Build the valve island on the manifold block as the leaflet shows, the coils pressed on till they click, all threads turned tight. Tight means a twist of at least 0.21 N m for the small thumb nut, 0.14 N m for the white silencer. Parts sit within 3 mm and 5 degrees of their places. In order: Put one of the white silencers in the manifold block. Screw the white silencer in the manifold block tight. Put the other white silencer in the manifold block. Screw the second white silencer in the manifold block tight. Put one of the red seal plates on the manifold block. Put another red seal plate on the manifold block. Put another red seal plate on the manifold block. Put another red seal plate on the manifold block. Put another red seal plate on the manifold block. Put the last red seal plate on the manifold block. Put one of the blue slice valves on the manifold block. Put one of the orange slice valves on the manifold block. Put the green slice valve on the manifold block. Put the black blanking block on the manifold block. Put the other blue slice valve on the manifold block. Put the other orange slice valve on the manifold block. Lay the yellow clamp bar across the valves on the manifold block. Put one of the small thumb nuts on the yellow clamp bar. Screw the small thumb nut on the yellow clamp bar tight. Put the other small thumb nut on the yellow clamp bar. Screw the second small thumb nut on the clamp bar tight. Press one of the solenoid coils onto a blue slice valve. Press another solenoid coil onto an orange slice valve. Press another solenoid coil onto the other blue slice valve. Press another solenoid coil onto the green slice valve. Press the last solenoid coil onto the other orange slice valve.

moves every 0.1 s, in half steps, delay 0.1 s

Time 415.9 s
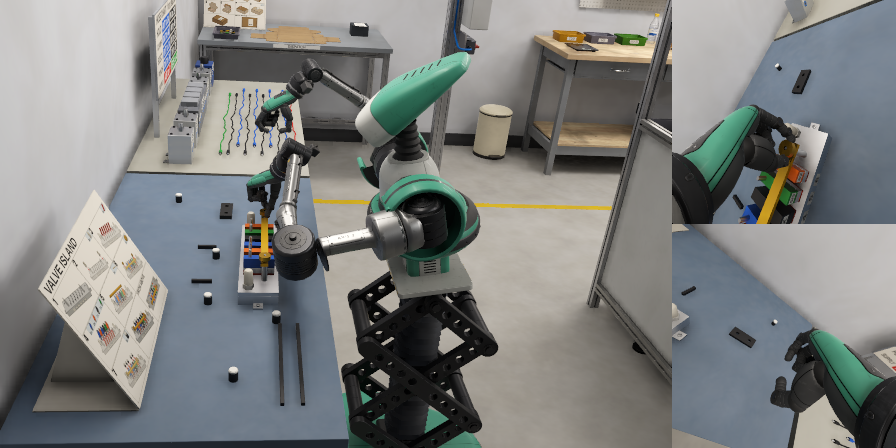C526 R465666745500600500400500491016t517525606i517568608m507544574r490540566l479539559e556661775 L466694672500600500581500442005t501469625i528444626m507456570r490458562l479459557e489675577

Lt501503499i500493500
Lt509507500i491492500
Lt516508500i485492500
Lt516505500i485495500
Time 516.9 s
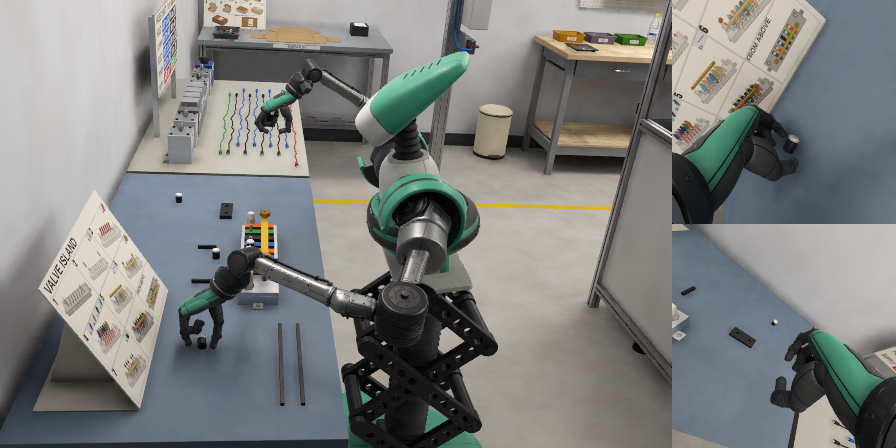C526 R464667745500600500400500491016t517525606i517568608m507544574r490540566l479539559e556661775 L442718551503598480598492480024t515479624i515425626m506456574r490460566l479461559e542675523

L501488499
L500484500
L499480501
L499478501
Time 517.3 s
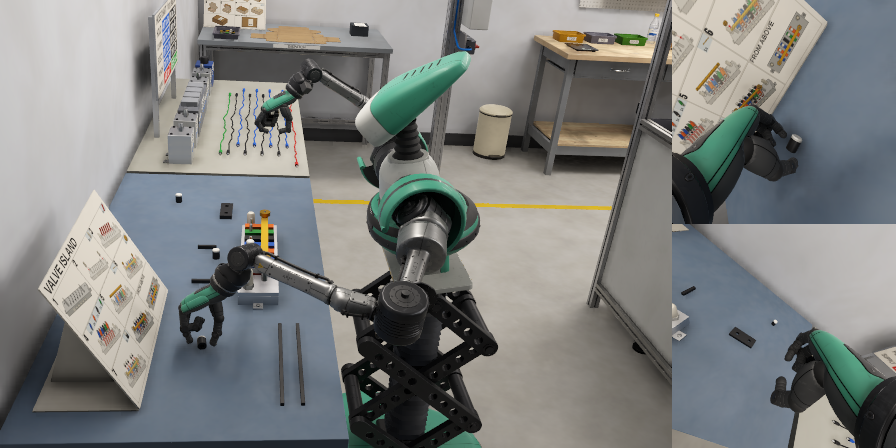C526 R464667745500600500400500491016t517525606i517568608m507544574r490540566l479539559e556661775 L442715551504598480598492480022t515479624i515427626m506456574r490460566l479461559e542675523

L500478500
L501480499
L500484500
L500490500
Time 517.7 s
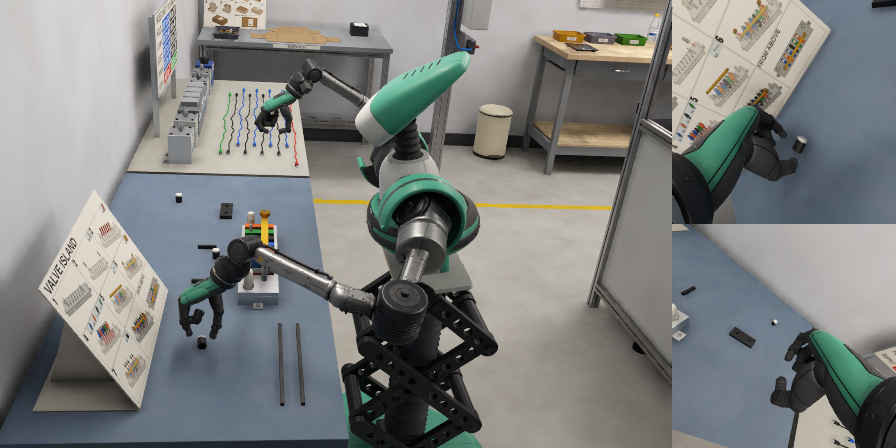C526 R464667745500600500400500491016t517525606i517568608m507544574r490540566l479539559e556661775 L442711551504598480598492480022t515479624i515427626m506456574r490460566l479461559e541674523

hold
hold
L500500500500498500500i500502500
L500498503494494500500t500497499i500504499
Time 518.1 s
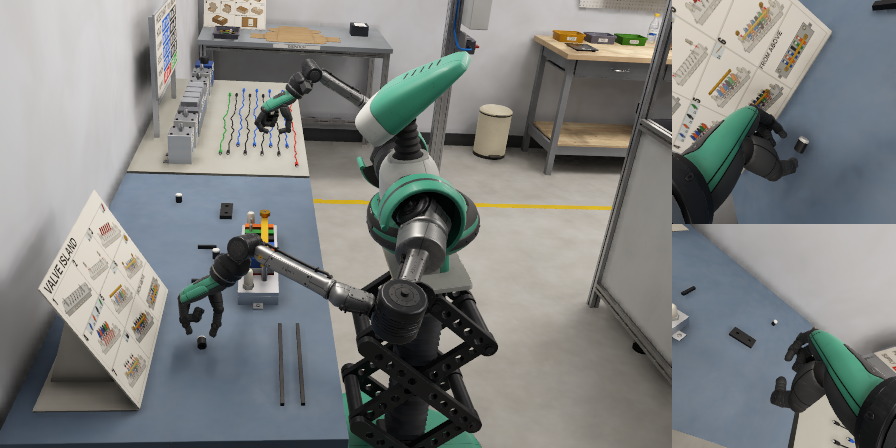C526 R464667745500600500400500491016t517525606i517568608m507544574r490540566l479539559e556661775 L442710551504598480598492480022t515479624i515427626m506456574r490460566l479461559e541674523

L500500506487488505500t500499500i500501500
L500500508479480505500
L501502511473472506500
L499500513468468506500
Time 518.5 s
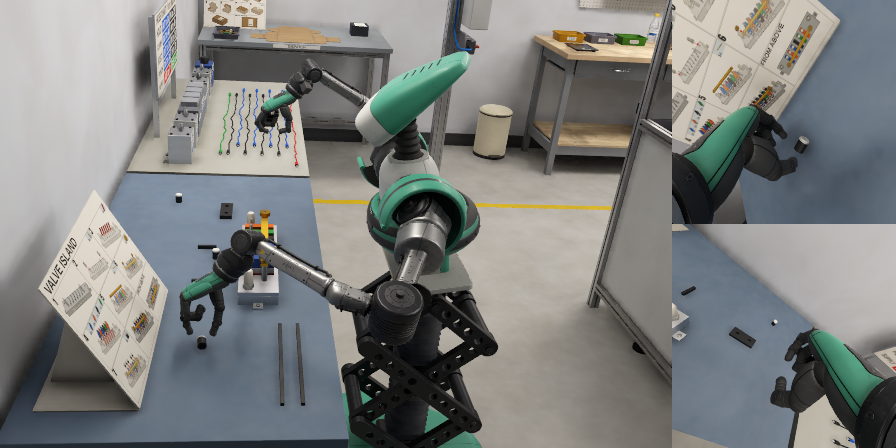C526 R464667745500600500400500491016t517525606i517568608m507544574r490540566l479539559e556661775 L442710552504595470599493492021t515478624i515428626m506456574r490460566l479461559e539675524

L499502513465466506500
L498500511468470503500
L499500510472474501500
L499500507479480500500
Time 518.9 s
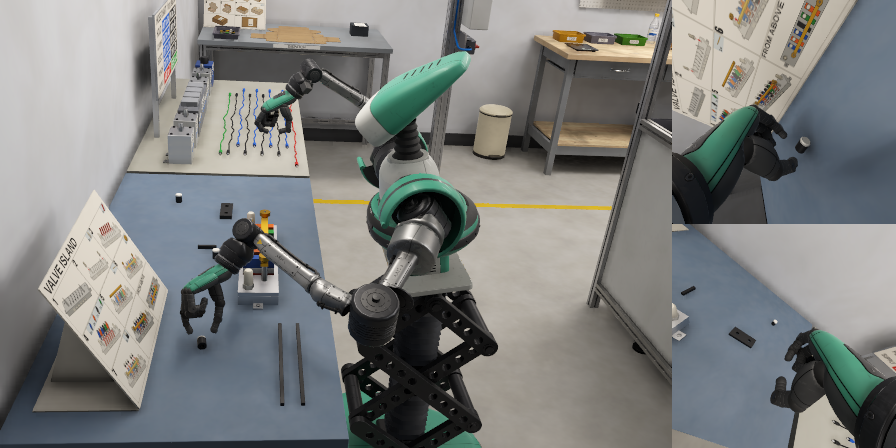C526 R464667745500600500400500491016t517525606i517568608m507544574r490540566l479539559e556661775 L442710554510587451599498515021t515478624i515428626m506456574r490460566l479461559e530681529

L500500506486486498500
hold
L499500501497498500500
hold
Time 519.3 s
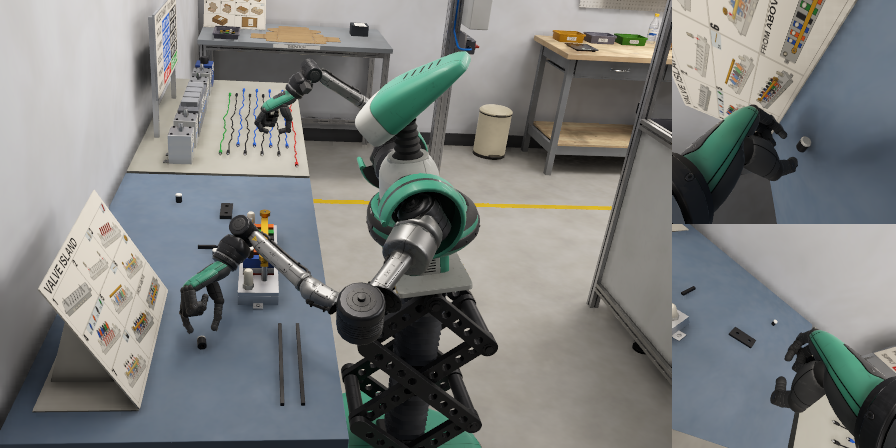C526 R464667745500600500400500491016t517525606i517568608m507544574r490540566l479539559e556661775 L442710554514582445597499524021t515478624i515428626m506456574r490460566l479461559e524683533

hold
hold
L500506503500502500500
L499512507499504501500
L500520506
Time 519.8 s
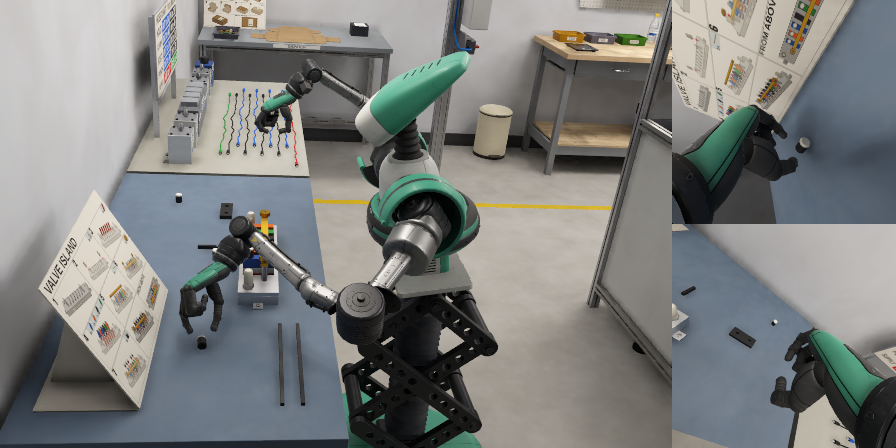C526 R464667745500600500400500491016t517525606i517568608m507544574r490540566l479539559e556661775 L442711555514582444597500523021t515478624i515428626m506456574r490460566l479461559e524683533

L501524501
L501524499
L500522500
L500516500
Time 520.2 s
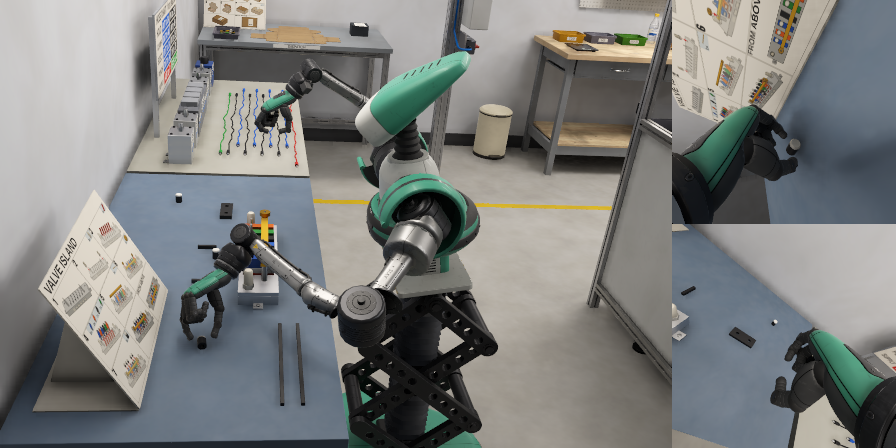C526 R464667745500600500400500491016t517525606i517568608m507544574r490540566l479539559e556661775 L442716555513582444597500523021t515478624i515428626m506456574r490460566l479461559e524685533

L500510500
L500506500
hold
hold
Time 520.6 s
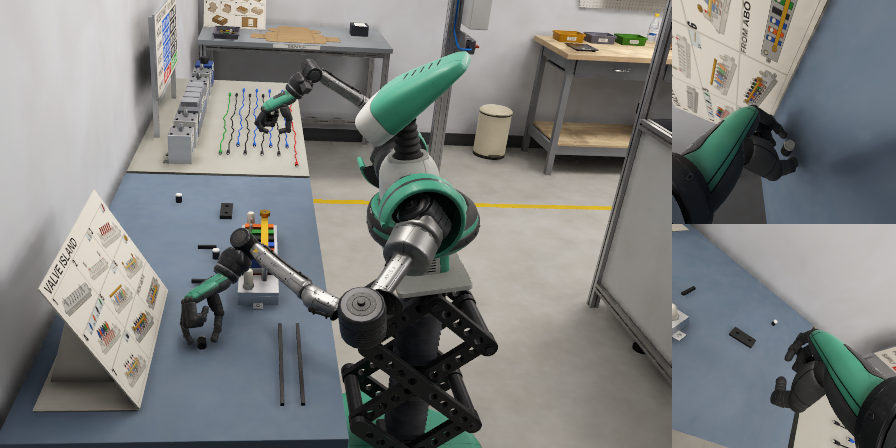C526 R464667745500600500400500491016t517525606i517568608m507544574r490540566l479539559e556661775 L442718555513582444597500523021t515478624i515428626m506456574r490460566l479461559e525686533

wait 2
Lt500495500i500506500
hold
Lt500495500i500507500
Lt500496500i500507500
Lt499496500i500507500
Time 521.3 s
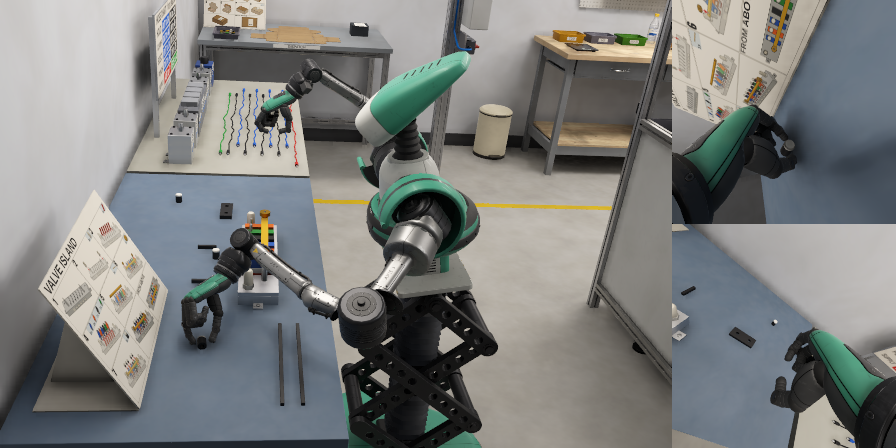C526 R464667745500600500400500491016t517525606i517568608m507544574r490540566l479539559e556661775 L442718555513582444597500522013t515473624i515434626m506456574r490460566l479461559e525686533

Lt500496500i501507500
Lt500496500i501507500
Lt501496499i501506498
Lt501489497i502513495m500500498r500499498l500499498
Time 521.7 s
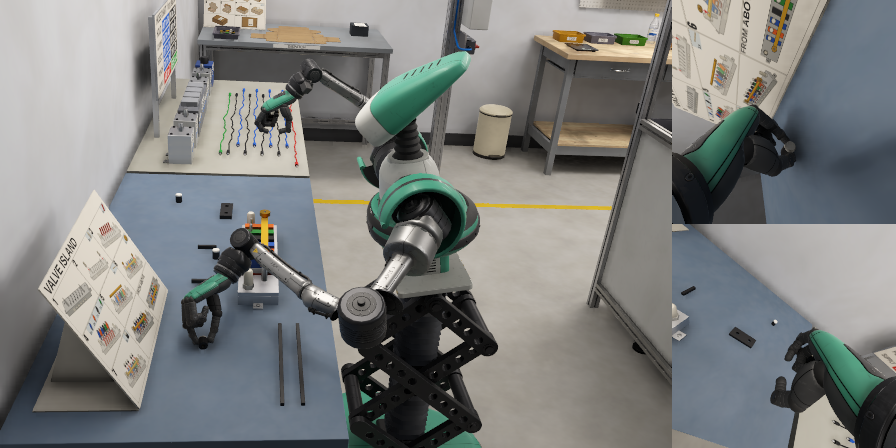C526 R464667745500600500400500491016t517525606i517568608m507544574r490540566l479539559e556661775 L442718555513582444597500522007t515470625i516440627m506456574r490460566l479461559e525686533

Lt502481493i503519491m500500497r500500497l501500497
L500492500t502479493i503519492m500500497r500500497l501500497
L500478500t502478492i504519492m500500497r500500497l501499498
L500462500t502479493m500500497r500500497l501500498
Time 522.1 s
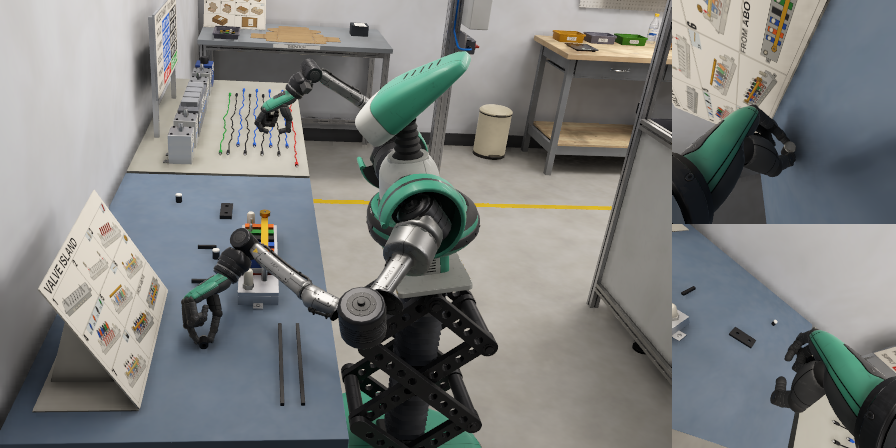C526 R464667745500600500400500491016t517525606i517568608m507544574r490540566l479539559e556661775 L442717555513582444597500522006t515470624i516442625m506456571r490460563l479461557e525686533

L500452500m500500497r500500497l500500498e491480498
L500452500i500520492m500500497r500500497l500500498
L500460500t506480494m500500497r500500497l500500498
L500474500
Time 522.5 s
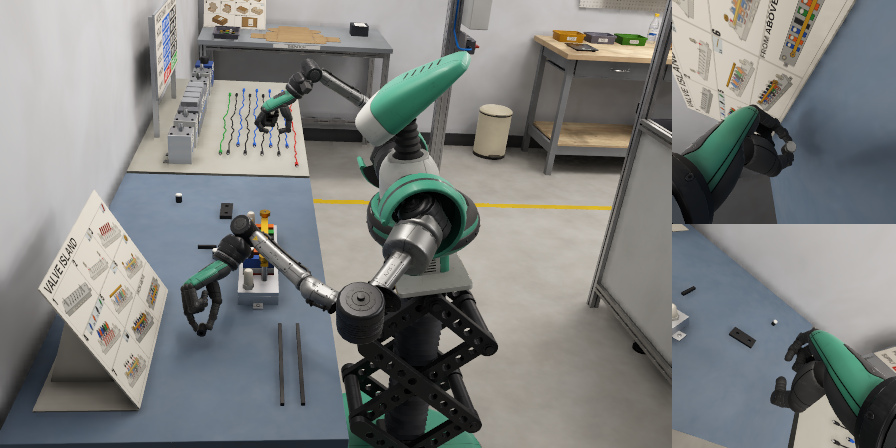C526 R464667745500600500400500491016t517525606i517568608m507544574r490540566l479539559e556661775 L442709555513582444597500522004t513468624i521442626m506456568r491460560l479460554e523682533

Lt507481494i499521491m500500497r499499498l500499498
hold
hold
L501500499507500501500i502521491m500499498r500499499l500499499
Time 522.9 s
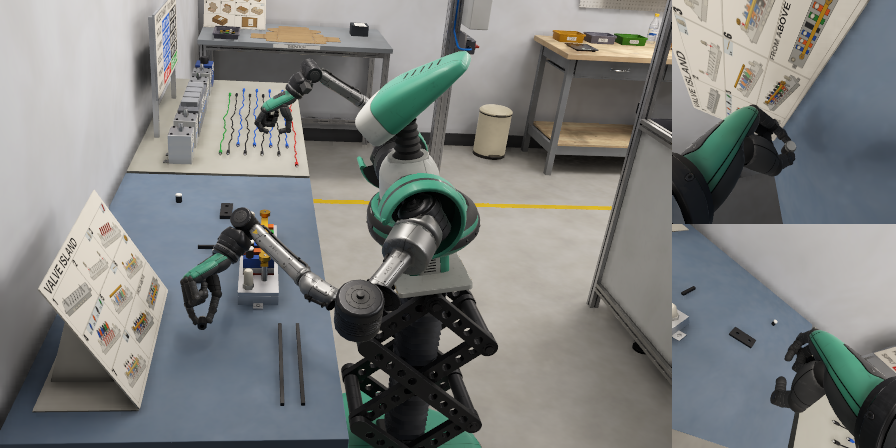C526 R464667745500600500400500491016t517525606i517568608m507544574r490540566l479539559e556661775 L442705555513582444597500522005t516468624i517441626m506456564r490459557l479459552e523682533

L501500499514500502500
L503502494524500506500
L503502494533500508500t501480493i504520492r500498499
L502502491537498510500
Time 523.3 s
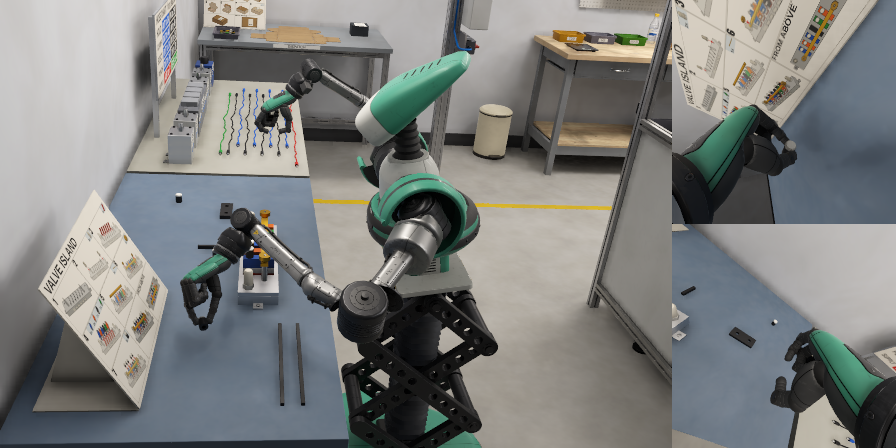C526 R464667745500600500400500491016t517525606i517568608m507544574r490540566l479539559e556661775 L442706555511587452597500522006t518469624i516442626m506455562r490458556l478458551e525681531

L502502491540498509500
L502502491540500509500
L502504491540500509500
L502506491540498509500
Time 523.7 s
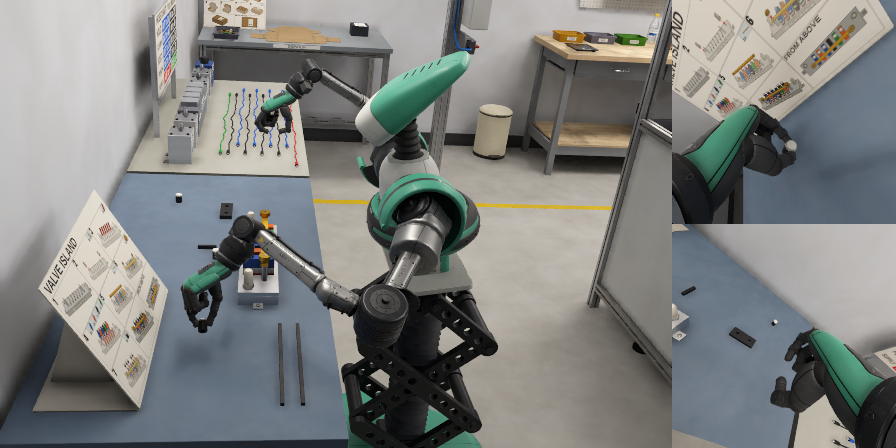C526 R464667745500600500400500491016t517525606i517568608m507544574r490540566l479539559e556661775 L442707554506597478597500523005t516468624i520441626m506455562r490457556l478458551e534680526

L502506491542498511500t504480493i500521491
L502504491540500512500
L504506490539500511500
L504506490540498509500
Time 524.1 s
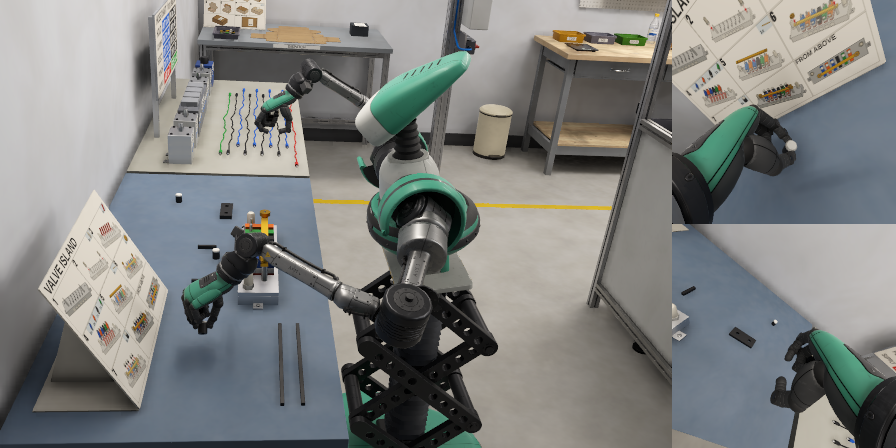C526 R464667745500600500400500491016t517525606i517568608m507544574r490540566l479539559e556661775 L442709554499600508597500523005t517468624i520441626m506455562r490457556l478458551e544676522

L502506491540498509500
L502508491542498511500
L502508491542498511500
L504508490539498511500
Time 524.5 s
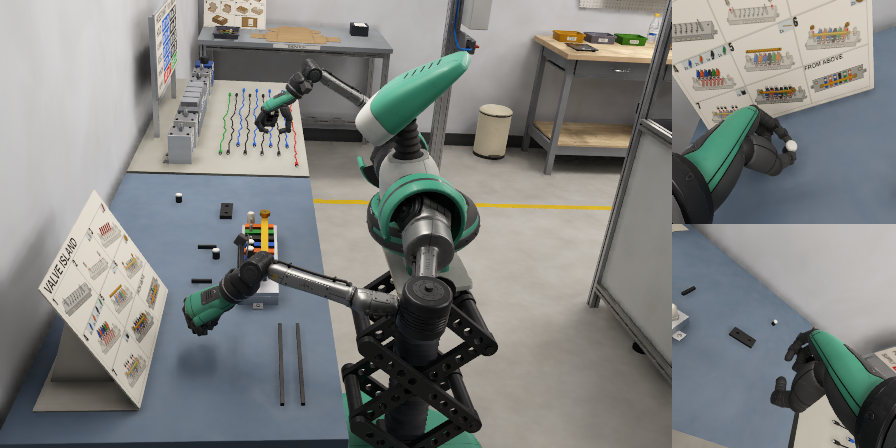C526 R464667745500600500400500491016t517525606i517568608m507544574r490540566l479539559e556661775 L443710553492593536597499524005t517468624i520441626m506455562r490457556l478458551e553669520

L502510491539500511500
L502510491539500511500t505480493
L502510491540498509500
L501510493537498510500
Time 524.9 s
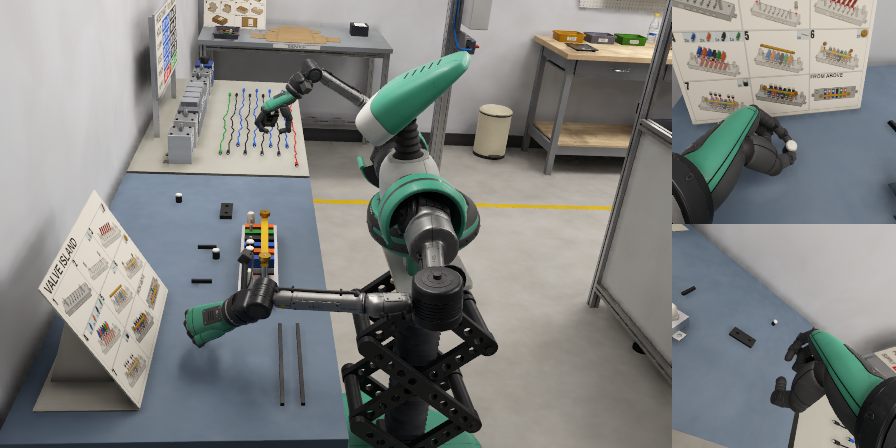C526 R464667745500600500400500491016t517525606i517568608m507544574r490540566l479539559e556661775 L443711553485578561597499524005t517468624i520441626m506455562r490457556l478458551e557663519

L501510496530498508500
L501508499522500506500
L501506499516500504500
L500504500509500502500
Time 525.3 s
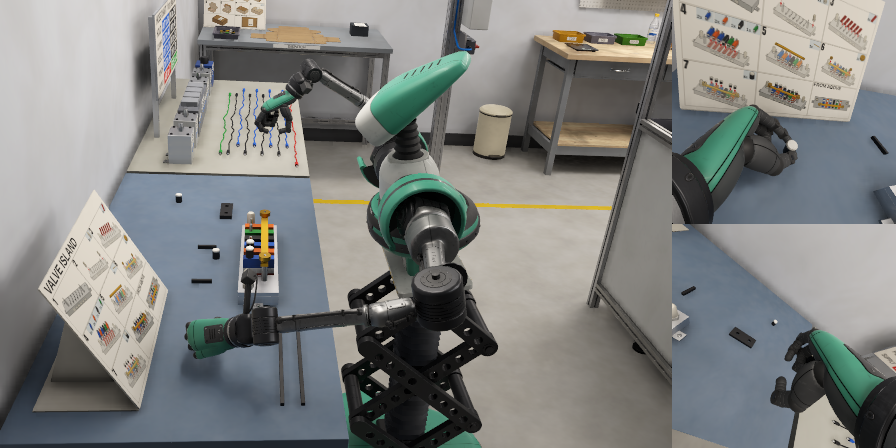C526 R464667745500600500400500491016t517525606i517568608m507544574r490540566l479539559e556661775 L443713552481562576597499525006t519469624i520441626m506455562r490457556l478458551e558664519

L500502500504500501500
hold
hold
hold
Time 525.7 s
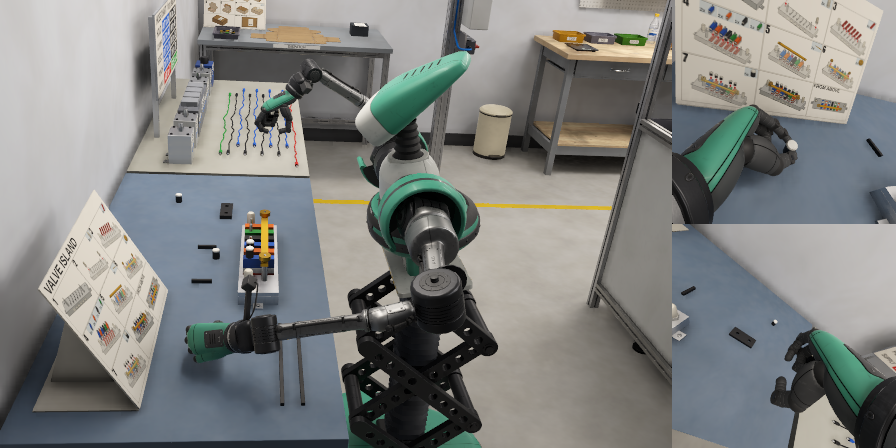C526 R464667745500600500400500491016t517525606i517568608m507544574r490540566l479539559e556661775 L443713552480558579597499525006t519469624i520441626m506455562r490457556l478458551e558665519

hold
L501500499
L500502497499500504500
L498506493497500506500
L498508493497500506500
L498508496499500504500
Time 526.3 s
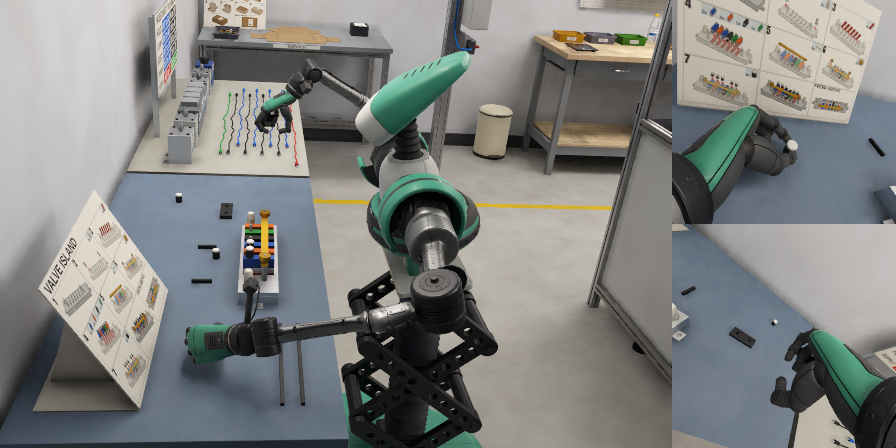C526 R464667745500600500400500491016t517525606i517568608m507544574r490540566l479539559e556661775 L443714551479559578597502525006t519469624i520441626m506455562r490457556l478458551e558665519

L500508497
L500508500
L500508500
L500506500
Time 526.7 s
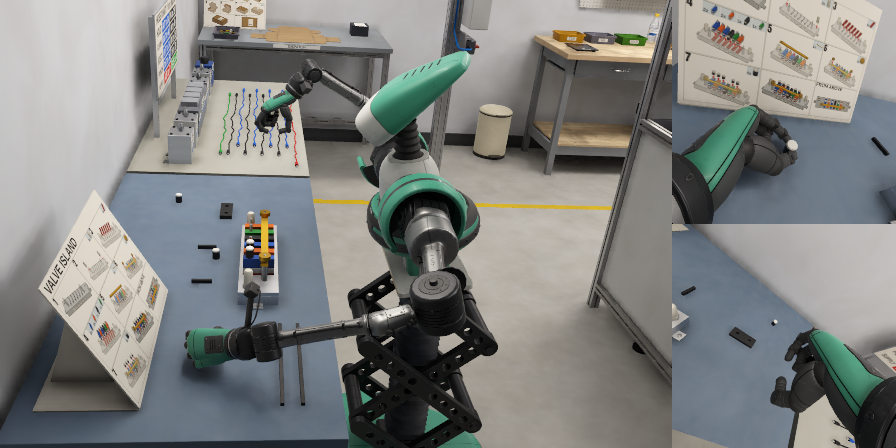C526 R464667745500600500400500491016t517525606i517568608m507544574r490540566l479539559e556661775 L442716551478558578597503525006t519469624i520441626m506455562r490457556l478458551e558666519

L500504500
L500504500
L500504500
hold
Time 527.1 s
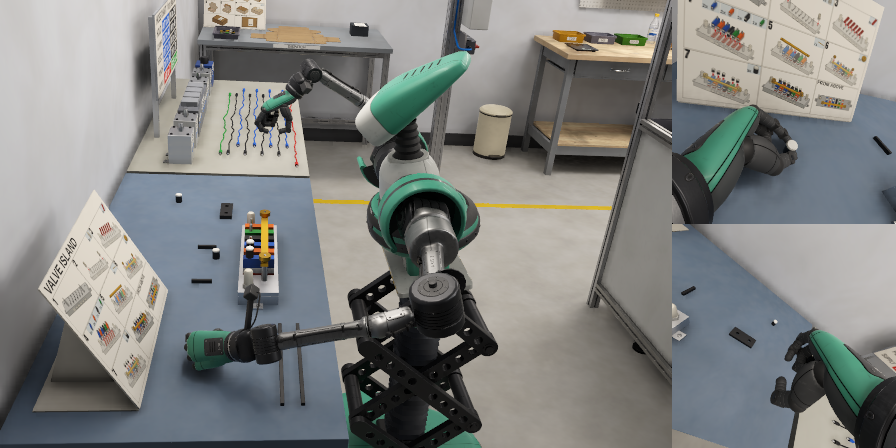C526 R464667745500600500400500491016t517525606i517568608m507544574r490540566l479539559e556661775 L442717551478559578597503525006t519469624i520441626m506455562r490457556l478458551e558667519

L500504500
hold
L503506500
L503506500
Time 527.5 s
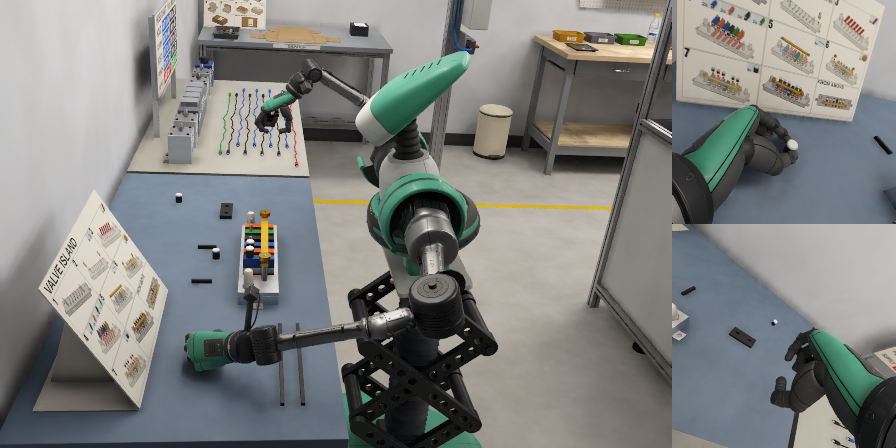C526 R464667745500600500400500491016t517525606i517568608m507544574r490540566l479539559e556661775 L442718551478558578597504525005t520468624i520441626m506455562r490457556l478458551e557668519

L500500500
hold
hold
hold
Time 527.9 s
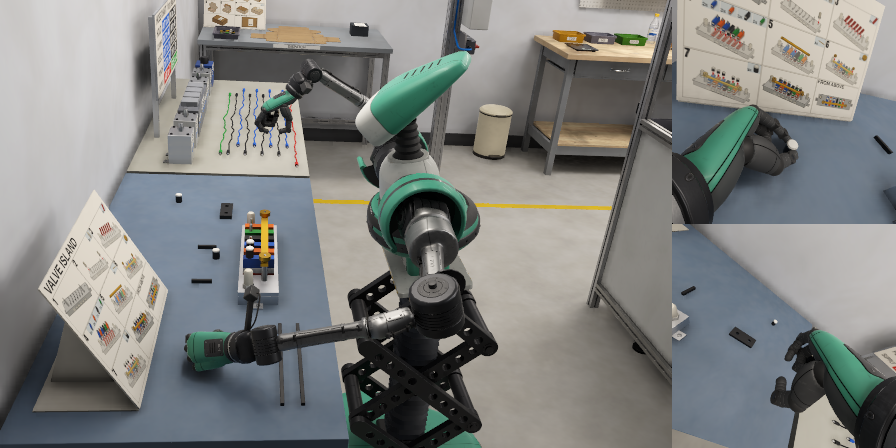C526 R464667745500600500400500491016t517525606i517568608m507544574r490540566l479539559e556661775 L442718551478559578597503525005t520469624i520441626m506455562r490457556l478458551e557668519

hold
L500500500
Lt502485495i499518492
Lt500495499i499506498
Lt500501500i501499500
Lt500501500i501498500
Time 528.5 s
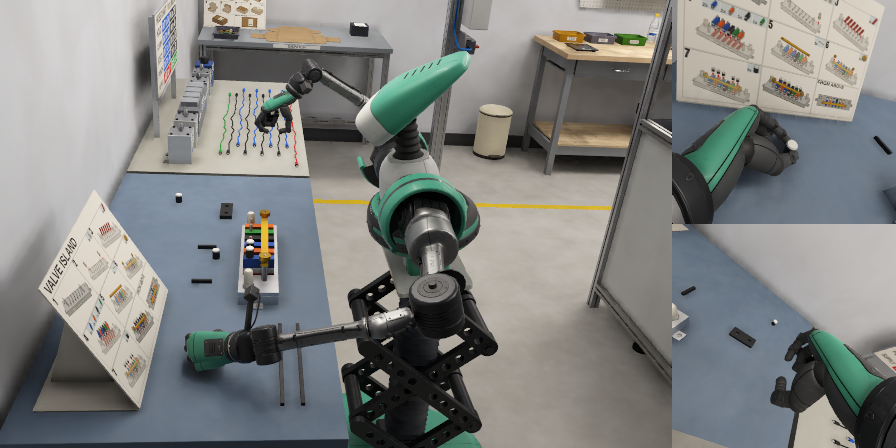C526 R464667745500600500400500491016t517525606i517568608m507544574r490540566l479539559e556661775 L442718551478559578597504525007t520470625i518441626m506455562r490457556l478458551e557668519

Lt500501500i501498500
Lt500502500i501498500
Lt499505500i500493500m500501502r500501501l500501501
Lt497510500i498488500m500501506r500501502l500501502
